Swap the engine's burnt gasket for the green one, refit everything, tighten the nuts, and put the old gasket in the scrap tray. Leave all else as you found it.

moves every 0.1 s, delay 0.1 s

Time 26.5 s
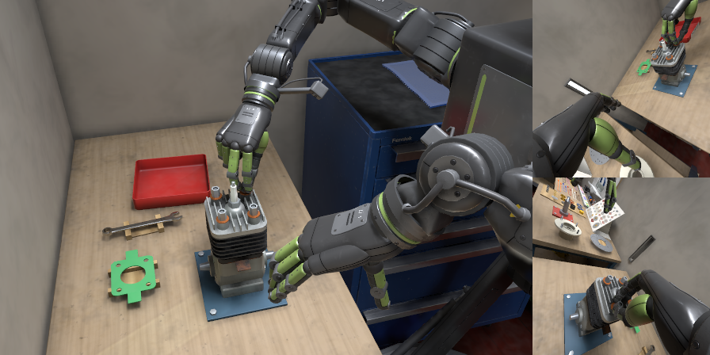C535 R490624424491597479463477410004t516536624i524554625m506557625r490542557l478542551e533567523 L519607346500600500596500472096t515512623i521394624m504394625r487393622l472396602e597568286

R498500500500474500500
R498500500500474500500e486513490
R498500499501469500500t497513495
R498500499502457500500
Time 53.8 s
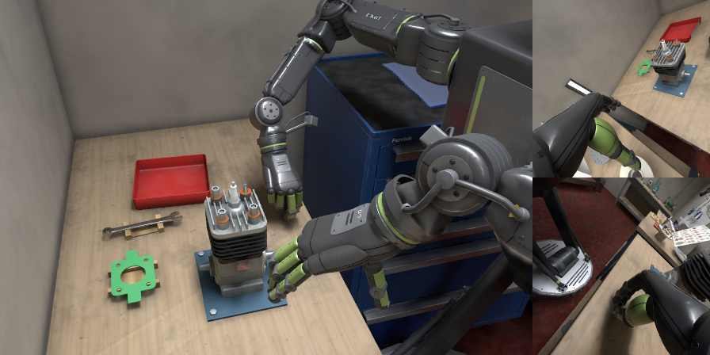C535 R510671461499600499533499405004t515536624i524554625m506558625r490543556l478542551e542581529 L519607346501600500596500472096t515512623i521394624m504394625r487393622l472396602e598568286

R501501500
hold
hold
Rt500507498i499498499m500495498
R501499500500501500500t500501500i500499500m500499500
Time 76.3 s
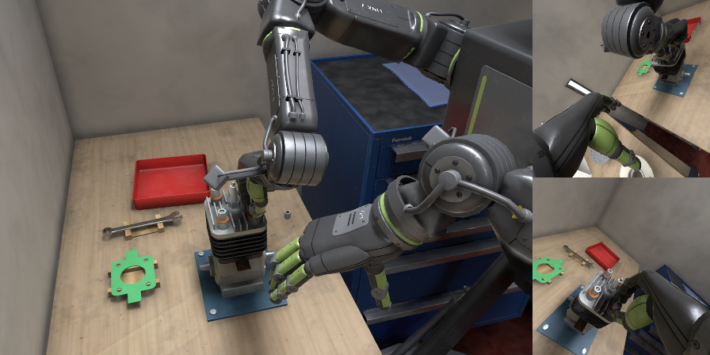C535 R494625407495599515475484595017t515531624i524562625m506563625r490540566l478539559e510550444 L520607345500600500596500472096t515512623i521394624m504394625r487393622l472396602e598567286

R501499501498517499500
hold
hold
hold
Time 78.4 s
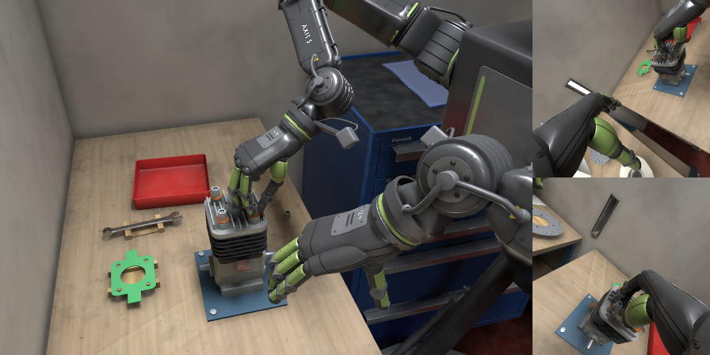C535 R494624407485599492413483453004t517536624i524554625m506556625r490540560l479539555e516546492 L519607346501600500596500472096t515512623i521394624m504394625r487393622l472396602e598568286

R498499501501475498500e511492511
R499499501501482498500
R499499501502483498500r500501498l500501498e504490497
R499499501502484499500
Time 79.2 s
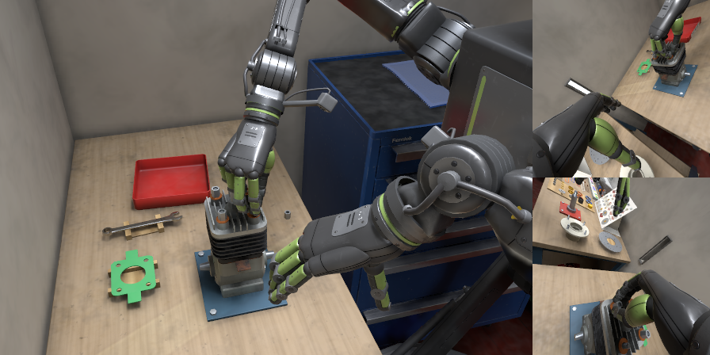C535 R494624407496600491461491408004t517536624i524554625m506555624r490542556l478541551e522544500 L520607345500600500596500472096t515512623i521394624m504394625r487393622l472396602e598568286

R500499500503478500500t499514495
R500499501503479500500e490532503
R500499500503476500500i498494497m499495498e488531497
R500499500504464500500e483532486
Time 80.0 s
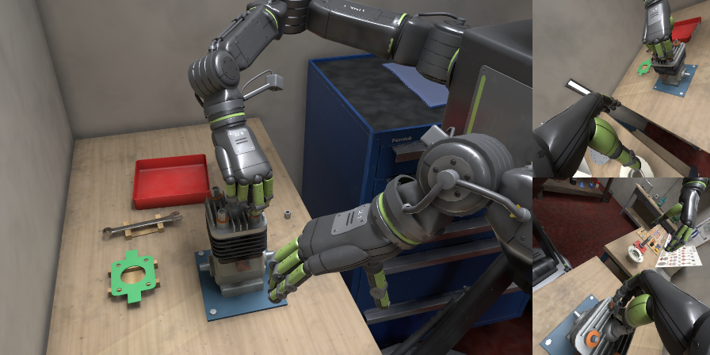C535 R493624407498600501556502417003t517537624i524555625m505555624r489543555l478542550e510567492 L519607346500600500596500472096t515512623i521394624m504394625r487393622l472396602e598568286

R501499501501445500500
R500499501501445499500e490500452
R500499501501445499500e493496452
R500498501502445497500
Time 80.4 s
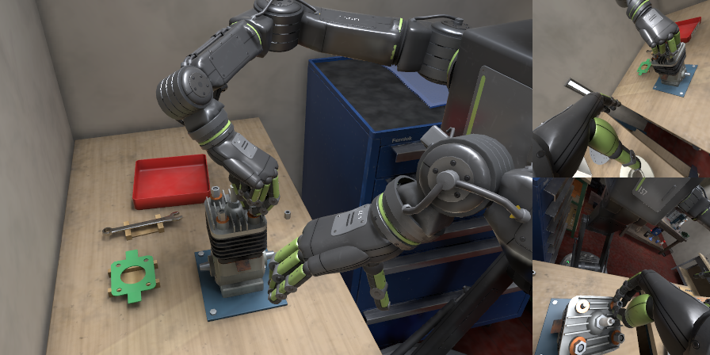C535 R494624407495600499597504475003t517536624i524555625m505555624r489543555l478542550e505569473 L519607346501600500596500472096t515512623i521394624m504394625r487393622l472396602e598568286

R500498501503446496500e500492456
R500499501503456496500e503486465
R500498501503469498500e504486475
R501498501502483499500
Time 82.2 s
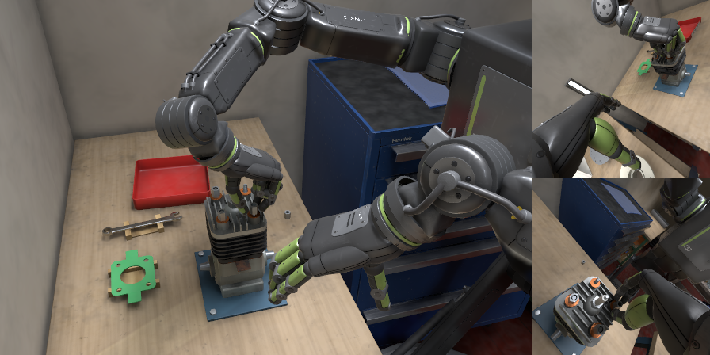C535 R494624407499600499589501547015t516531624i524560625m506561625r489543555l478542550e505563458 L519607345500600500596500472096t515512623i521394624m504394625r487393622l472396602e598567286

R502498501499555504500i500502500r500498504l501497505e504496541
R502499501500555502500r500498507l501498506
R501499500499555500500l500500503e510495543
R501499500498555499500r500499505l500501503
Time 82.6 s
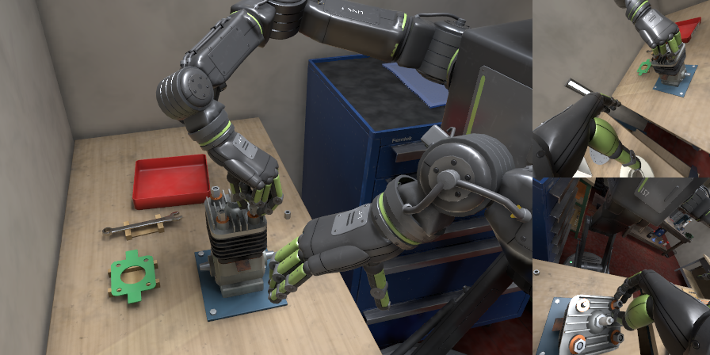C535 R493624407494600501594506468016t515531624i524562625m506563625r490541561l478539556e506561475 L519607346500600500596500472096t515512623i521394624m504394625r487393622l472396602e598568286

R500499501498555498500l501500502
R500499501496552498500l501500501
R501499501495548499500l501499501
R501499501495544499500
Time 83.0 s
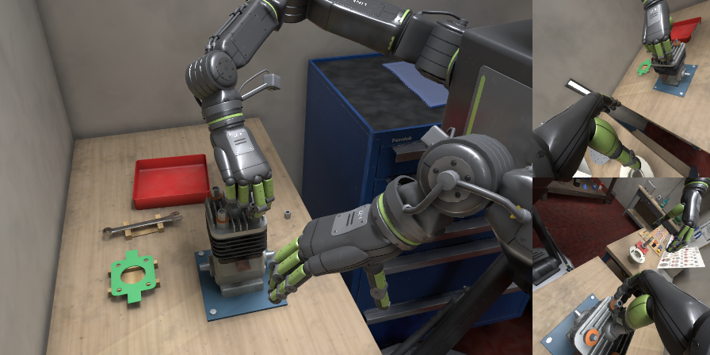C535 R493624407499600500541501409017t515531624i524562625m506563625r490540566l479539559e513560494 L519607346500600500596500472096t515512623i521394624m504394625r487393622l472396602e598568286

R502498500496533500500
R502498500497523500500e510483506
R501499500497519500500
R501499500497519501500
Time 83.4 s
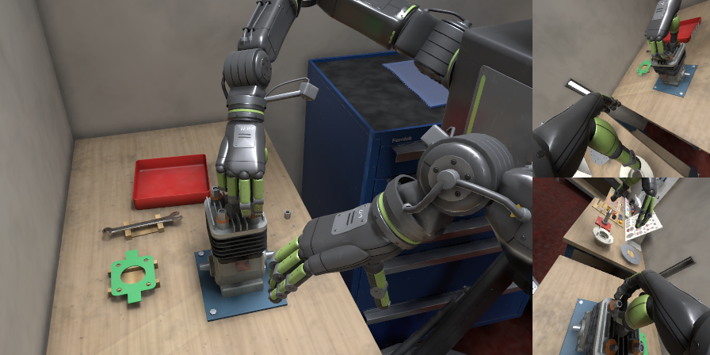C535 R493624407499600494490494401017t515531624i524562625m506563625r490540566l479539559e519554502 L519607346501600500596500472096t515512623i521394624m504394625r487393622l472396602e598568286

R502499500498519501500
R502499501498518500500e506476490
R502499501498518500500e503491497
R502499500498518501500
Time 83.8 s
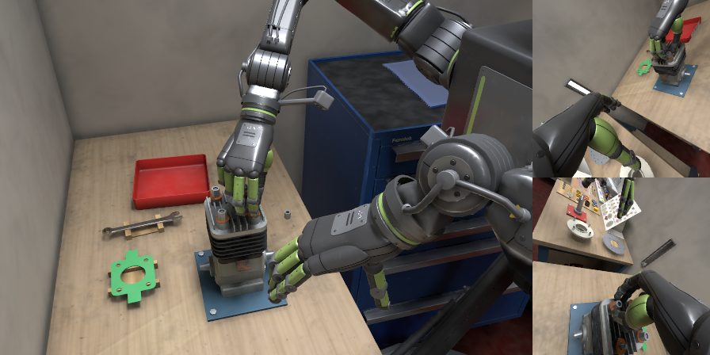C535 R493624407496600492467491406017t515531624i524562625m506563625r490540566l479539559e522543499 L519607346501600500596500472096t515512623i521394624m504394625r487393622l472396602e598568286

R501499500498518502500e495521509
R500499500498518502500e493526510
R500499501498518501500e493523506
R501499501498518501500e492520500
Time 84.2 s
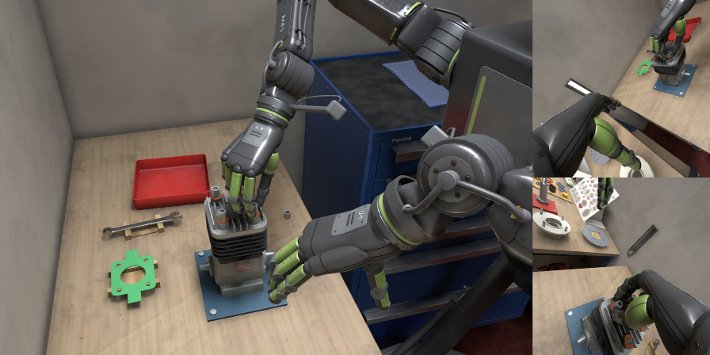C535 R494624407493599490441488421017t515531624i524562625m506563625r490540566l479539559e521550503 L519607346501600500596500472096t515512623i521394624m504394625r487393622l472396602e598568286

R502499500498528503500
R503499499497539504500
R503499498497547505500
R502499498499552505500e474493426
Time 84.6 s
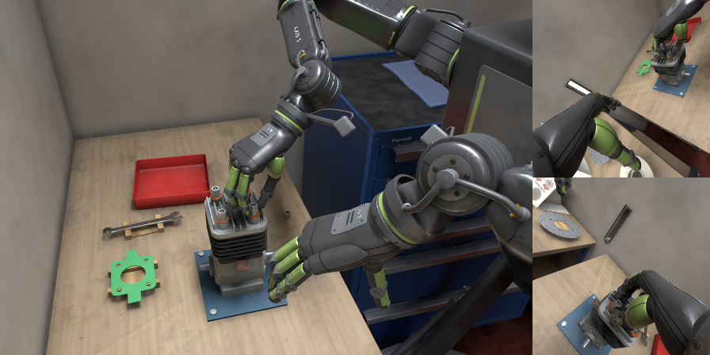C535 R494624408486599491414483453017t515531624i524562625m506563625r490540566l479539559e515556497 L519607346501600500596500472096t515512623i521394624m504394625r487393622l472396602e598568286

R502499497501554503500e481490418
R501499497501554502500e492489420
R501499498501555501500e502485428
R501500502501556499500e510482438
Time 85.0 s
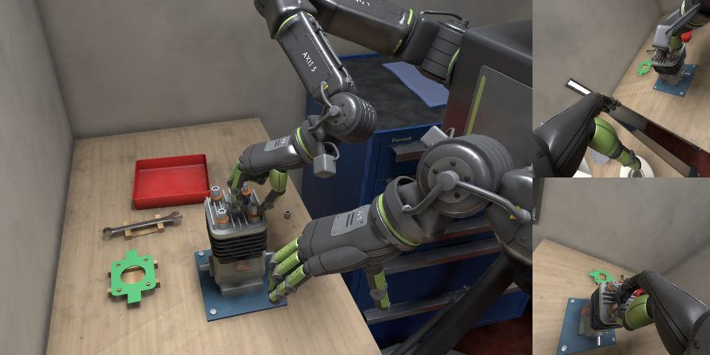C535 R494624406479598504407479529016t515530624i524562625m507562625r490540566l479539559e508552465 L519607345501600500596500472096t515512623i521394624m504394625r487393622l472396602e598568286

R499499503499556498500e510489453
R498498501497555498500
R499499500496548498500e498514484
R499500501496537498500e501505489
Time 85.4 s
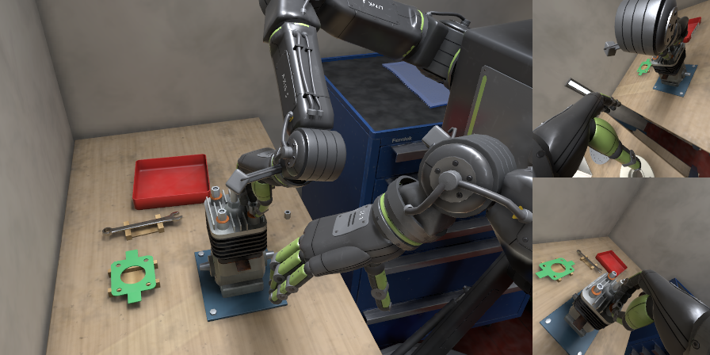C535 R494624407491598516460482590017t515531624i524562625m506563625r490540566l479539559e511549444 L520607345500600500596500472096t515512623i521394624m504394625r487393622l472396602e598567286

R500499502497523499500e503497493
R501498501498509500500
hold
R501499502500500500500
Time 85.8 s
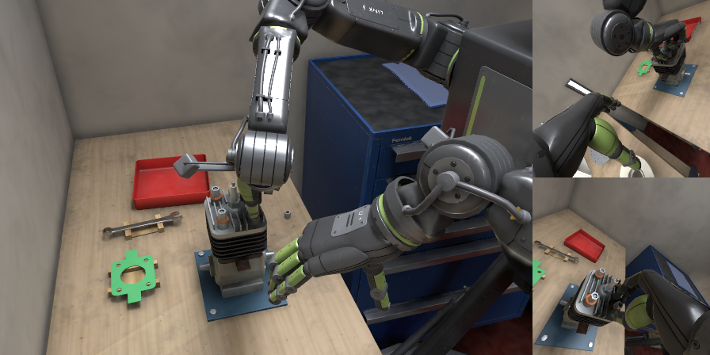C535 R494624406499599513496487599017t515531624i524562625m506563625r490540566l479539559e511550442 L520607345500600500596500472096t515512623i521394624m504394625r487393622l472396602e598568286

hold
Rt500505500i500495500m500495500
R500499501500499500500
R501499501500498500500t500505500i500495500m500495500
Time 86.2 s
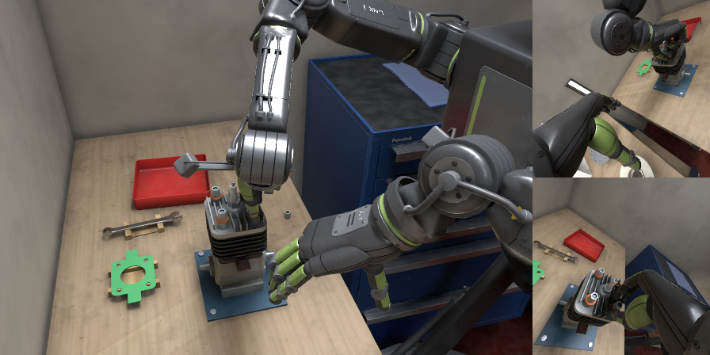C535 R494624406499599513496487599015t515531624i524562625m506562625r490540566l479539559e511550442 L519607345500600500596500472096t515512623i521394624m504394625r487393622l472396602e598568286

R501499501500498500500t501500500i500495500m500495500
R501499501501492500500t500499500i500495500m500495500
R501499501502482501500t500505499i499499499m500499499
R502500501503469501500t501511497i499498499m500498498r500501498l500500499
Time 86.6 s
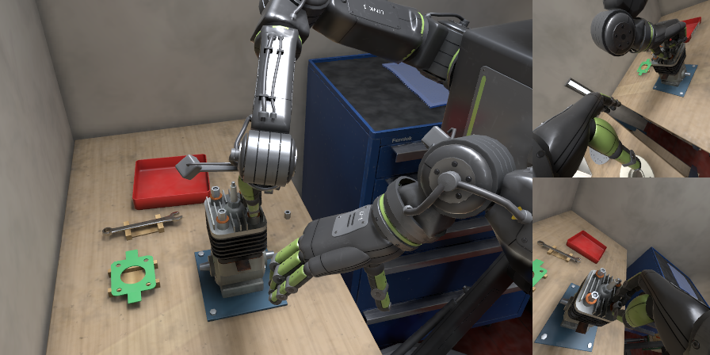C535 R494624406499599514493486599008t515533625i524556626m506557626r490540566l479539559e511550442 L520607345500600500596500472096t515512623i521394624m504394625r487393622l472396602e598568286

R502500501503456502500t501514496i499498498m500497497r500500497l500500497e506483508
R502499502503448502500i499496498l501500497
R501498503502446502500t500512496m500495498r500500497
R500499504501446501500t500513495i499495498m499494497r500500497l501501497
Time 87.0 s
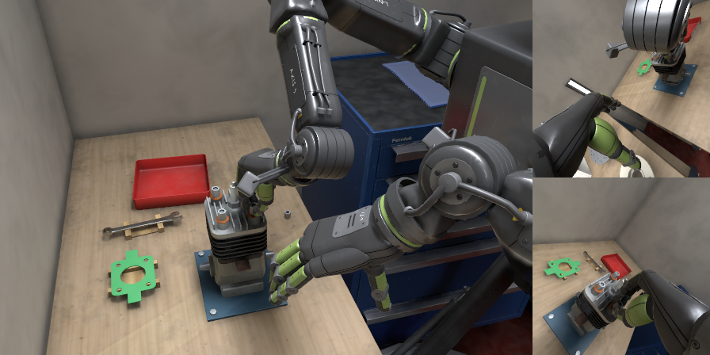C535 R495625406486598514435480573005t516536624i524556625m506557625r490540564l479539557e513543446 L520607345500600500596500472096t515512623i521394624m504394625r487393622l472396602e598568286

R500499504500446500500t501514495i499494498e495503560
R499499504499446499500r500500497e495516578
R498499504499446498500r500501497l500500498
R498498504500447497500l500500498
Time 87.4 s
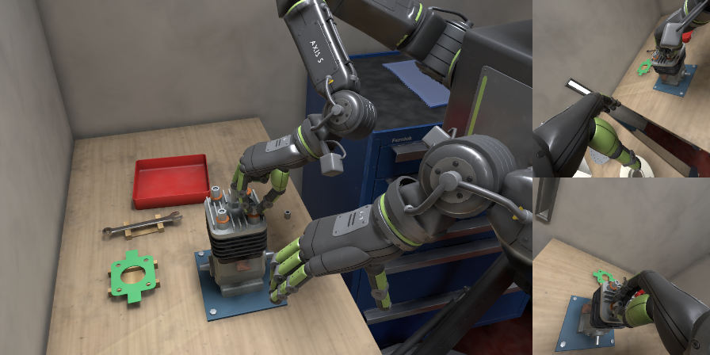C535 R495624407480598500402480501004t516536624i524555625m505556624r490540560l479540554e512543471 L520607345500600500596500472096t515512623i521394624m504394625r487393622l472396602e597567286

R498499503502450496500e523509564
R497499502503456496500i498495498r500501498l500501499
R497498501502468497500
R498498500501479498500
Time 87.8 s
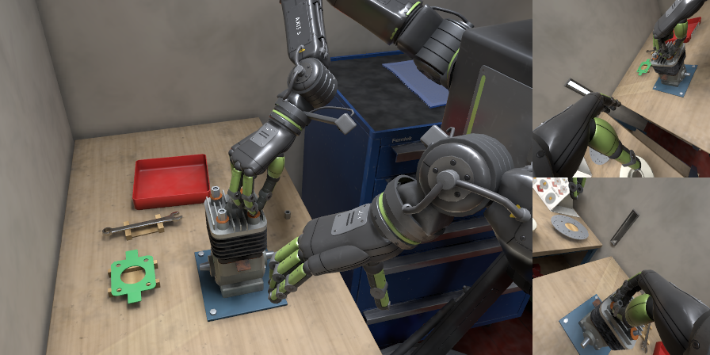C535 R494624408489599491428486433003t517537624i524556625m505556624r490541558l479540552e520546498 L519607346500600500596500472096t515512623i521394624m504394625r487393622l472396602e598568286

R498499500501483498500t499512496i498493498r500501499l500501499
R498499500502484498500t498511497i499494498m501497499
R498498500502484499500t499512496m501496499r500501499
R498499500502483499500r499501499e497509504
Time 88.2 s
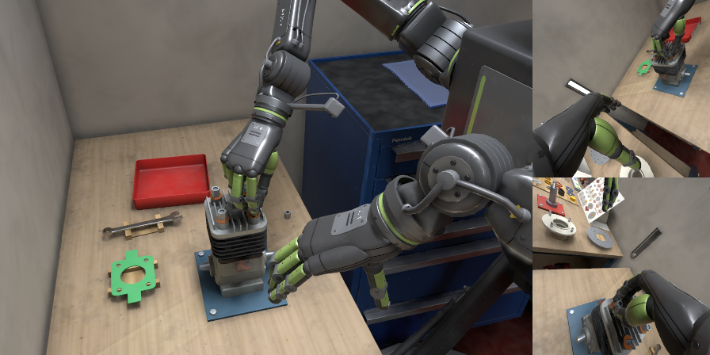C535 R494624407495599491450489414004t516537624i523556625m505556624r490542557l478541551e523542498 L519607346500600500596500472096t515512623i521394624m504394625r487393622l472396602e598568286

R499499500502481499500t499514495e493522509
R499499500502480499500e490533510
R499499500502479499500e489536507
R499499500503478500500e490532504
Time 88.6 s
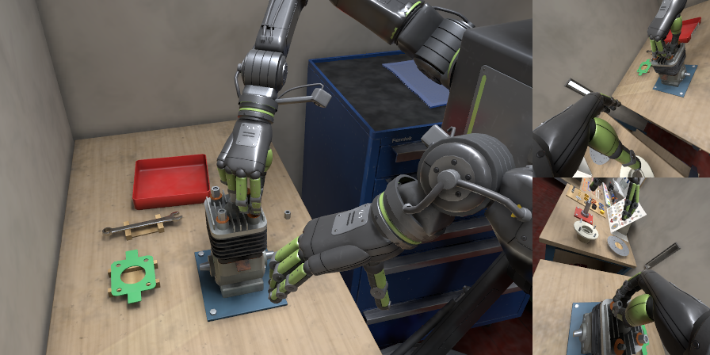C535 R493623407498600493476492403004t516536624i524555625m506556625r489543556l478542551e520550502 L519607346500600500596500472096t515512623i521394624m504394625r487393622l472396602e598568286

R500499500503478500500e489528497
R500499499504469500500e485532490
R500499499505456501500
R500499500505448501500
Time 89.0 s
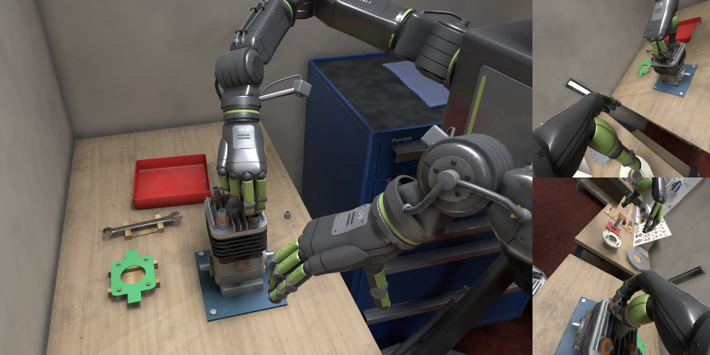C535 R493623407499600497514498401004t516536624i524555625m506556625r489543556l478542551e515563501 L520607346500600500596500472096t515512623i521394624m504394625r487393622l472396602e598568286

R501499500504446502500
R501499500503445502500e482505454
R501498500502445501500
R501499501501445500500e489499452
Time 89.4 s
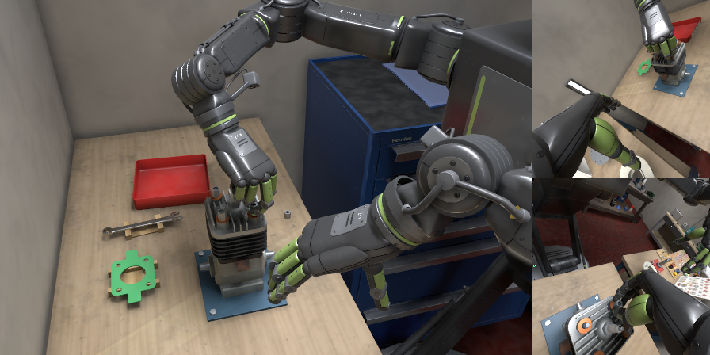C535 R493624407495600501581504442004t516537624i524556625m506556625r489543556l478542551e507568484 L519607346501600500596500472096t515512623i521394624m504394625r487393622l472396602e598567286

R501499501501445498500e493497453
R501498501502445497500
R500498501502445496500t499510496e499493456
R500498501502453496500t499512495e502487463
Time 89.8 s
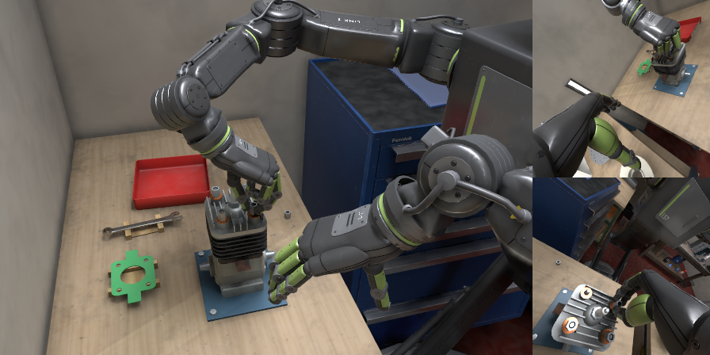C535 R494624406497600498598503521004t516537624i524556625m506557625r489543556l478542551e504568465 L519607345500600500596500472096t515512623i521394624m504394625r487393622l472396602e598567286

R501498501502465497500i498493497e504485473
R501498502502480498500t500513496i498492497m500493497
hold
R501498502500499500500t502514495i498494498
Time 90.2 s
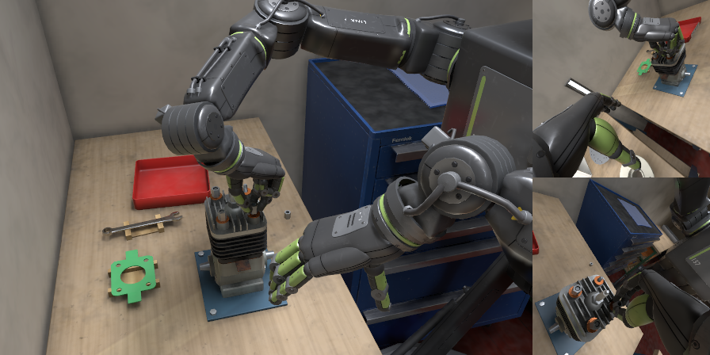C535 R494624406502600501573498569004t515537624i524555625m506556625r489543556l478542551e505563453 L520607345500600500596500472096t515512623i521394624m504394625r487393622l472396602e598568286

hold
Rt501513495i498495498m499495497
Rt500506498i500498499m500497499
R501498502500501501500t500499500i501500500m500501500
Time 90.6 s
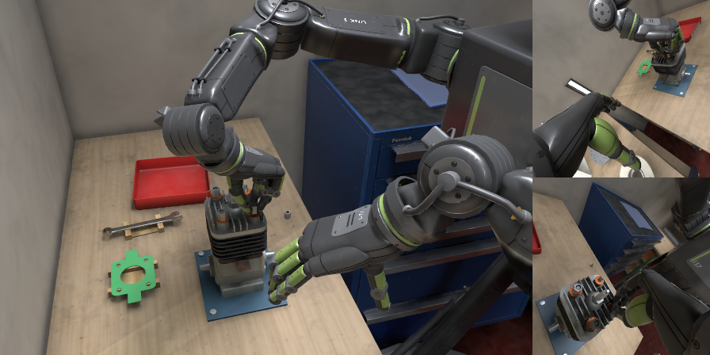C535 R494624406503600501572498570004t515536624i524555625m506556625r489543556l478542551e505563453 L519607345500600500596500472096t515512623i521394624m504394625r487393622l472396602e598567286

R501498502500502501500t500497500i500502500m501503500e501496499
R501498502500502500500t500496500i500505500m500505500
R501499501499510501500t500496500
R501500501498521502500m500503500
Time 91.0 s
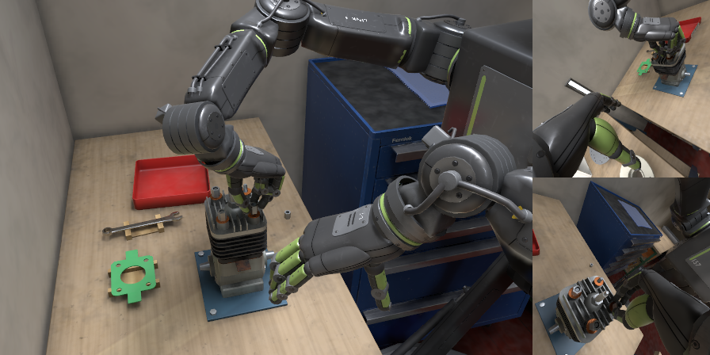C535 R494623407502600501574498567011t515533624i524558625m507560625r489543556l478542551e505562453 L520607345500600500596500472096t515512623i521394624m504394625r487393622l472396602e598567286

R500500502498535503500t500499500i500502500m500502500r500500503l500499503e499501521
R501499502498548505500i500502500r500499504
R502499501499555505500r500498507l501498506e502499540
R502499501499557503500e505497543
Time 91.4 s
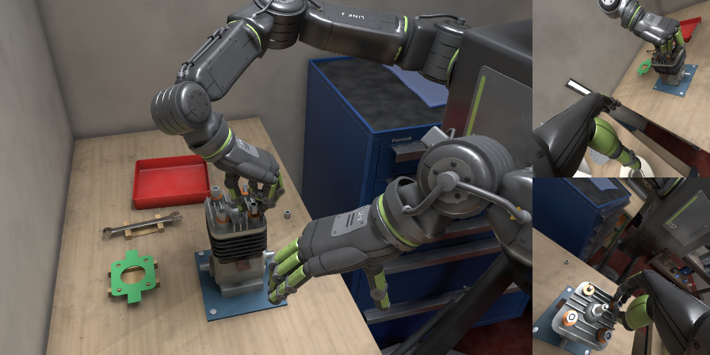C535 R493624407496600499599504513016t515531624i524561625m506562625r490542559l478541554e505562463 L519607345501600500596500472096t515512623i521394624m504394625r487393622l472396602e598567286

R501499501499557501500r500501503l500500503
R501498500499557500500r500500502l500500502e512494545
R501499500498557499500r500500502
R500499501497557498500r500499503e518491542
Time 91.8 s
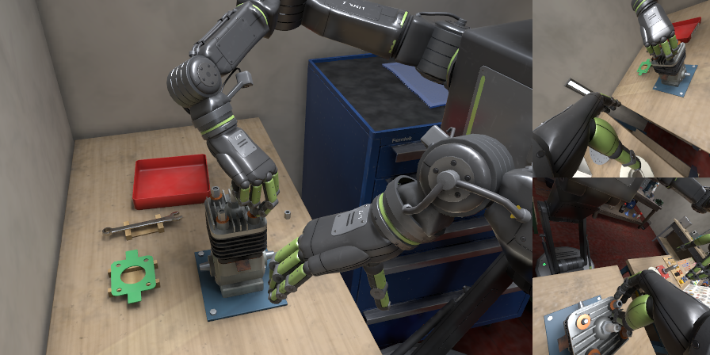C535 R493623407496600502574504433016t515531624i524562625m506563625r490541564l478540558e508560482 L519607346500600500596500472096t515512623i521394624m504394625r487393622l472396602e598568286

R501499501495553498500r500500501l501500501
R501499501494548499500r500499501e520483529
R502499501494543499500
R502498500496532500500
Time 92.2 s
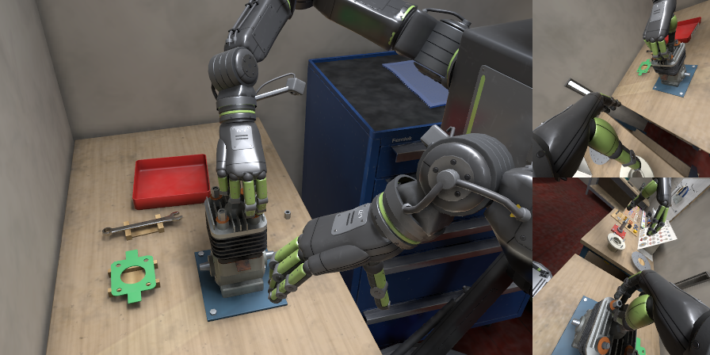C535 R493623407499600497506497400016t515531624i524562625m506563625r490540566l479539559e516555498 L519607346500600500596500472096t515512623i521394624m504394625r487393622l472396602e598568286

R502499499497521501500e510473495
R501500500498518501500e508475492
R501499501498518500500e506486497
R502499501498517500500
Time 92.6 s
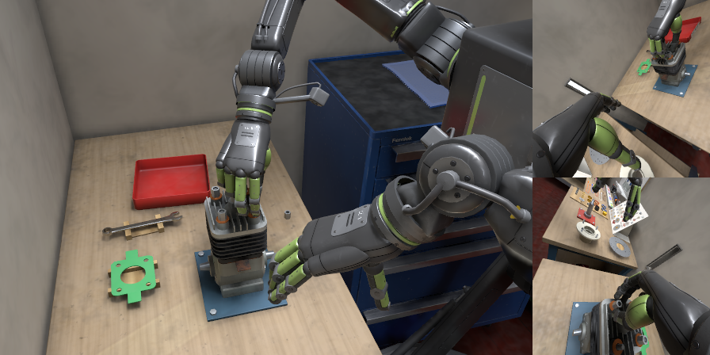C535 R493623407497600492472492404016t515531624i524562625m506563625r490540566l479540559e522544499 L519607345501600500596500472096t515512623i521394624m504394625r487393622l472396602e598568286

R502499501498517501500e501504504
R502499500498520502500e496521512
R501499500497525502500e492533513
R500499500497528503500e489533507
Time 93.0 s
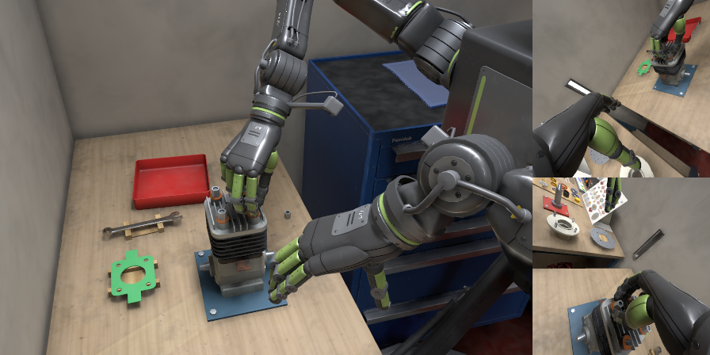C535 R494624408494599491447489416016t515531624i524562625m506563625r490540566l479540559e522546501 L520607346500600500596500472096t515512623i521394624m504394625r487393622l472396602e598568286

R500499500497529503500e487529498
R501498500497534504500
R502499499497542504500
R502498498498545505500
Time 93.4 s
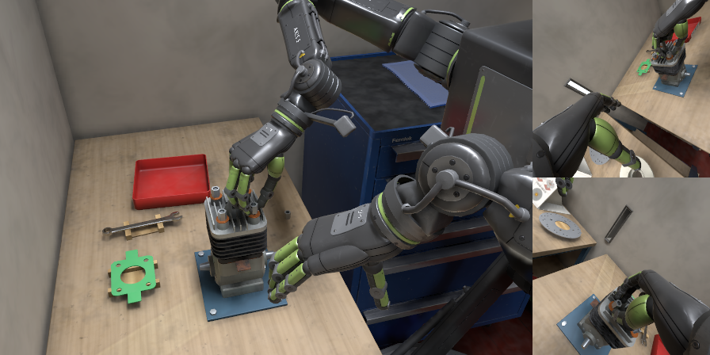C535 R494624408486599491414483452016t515531624i524562625m506563625r490540566l479540559e516558500 L519607346501600500596500472096t515512623i521394624m504394625r487393622l472396602e598568286

R502499498499538504500
R502500499500527502500e488495457
R501500501501513501500
hold
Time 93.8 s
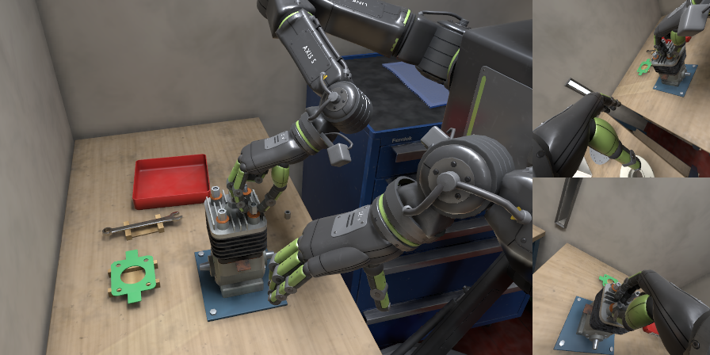C535 R494624407479598498402479499016t515531624i524562625m506563625r490540566l479540559e508556479 L519607345500600500596500472096t515512623i521394624m504394625r487393622l472396602e598568286

R501499502
hold
Rt500505500i499497500m500495500
hold
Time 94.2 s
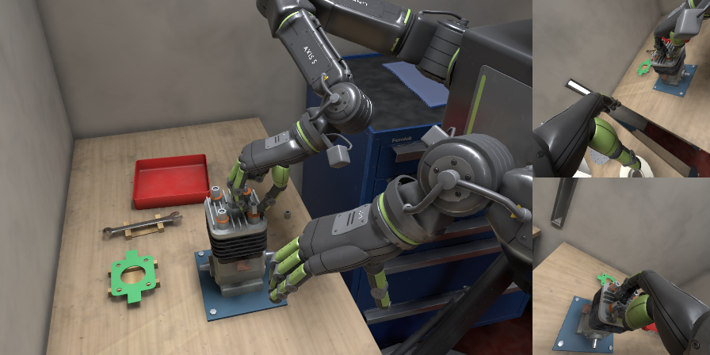C535 R494624407479598499402479500016t515531624i524562625m506563625r490540566l479540559e508556477 L520607346500600500596500472096t515512623i521394624m504394625r487393622l472396602e598567286

R501500500500499500500t500502500i500496500m500495500
Rt501499500i500496501m500495500
R500499501500495499500m500495500
R500499501500485499500i500495500m500500499
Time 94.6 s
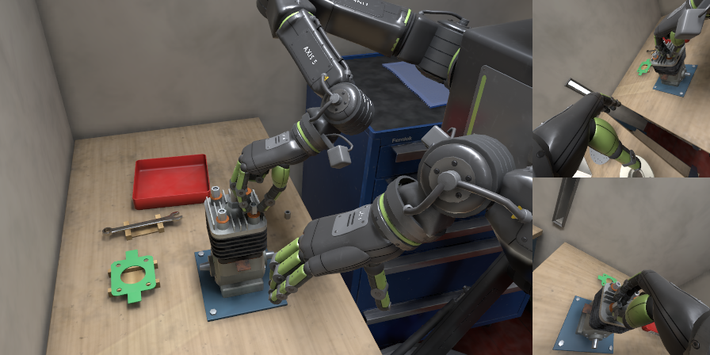C535 R494624407479598498402479498010t515532625i524558626m506557626r490540566l479540559e508556477 L520607345500600500596500472096t515512623i521394624m504394625r487393622l472396602e598567286

R500499502500473498500i500493500
R500499503501461496500t500506499i499497499m500497499
R500499503502456496500t500512497i499496498m499493499r500501498l500500498e525506554
R500499502502460496500t501517495i498494496m499491497r500500497
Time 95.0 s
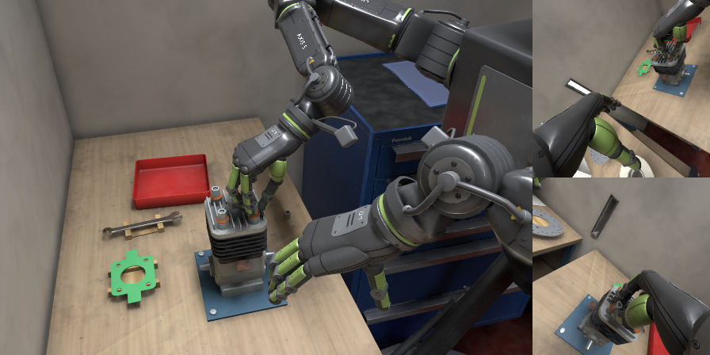C535 R494624407486599492413483454008t516532625i524555627m507555625r490540566l479540559e513558494 L519607346500600500596500472096t515512623i521394624m504394625r487393622l472396602e598567286

R500499501503465497500t501514496i498491496l501500497e516492522
R500499501503467497500t500513496i497489496m500493497r500500497
R500498500502471497500t500513496i498491497r500500497l501501498
R500498500502475498500l500500498
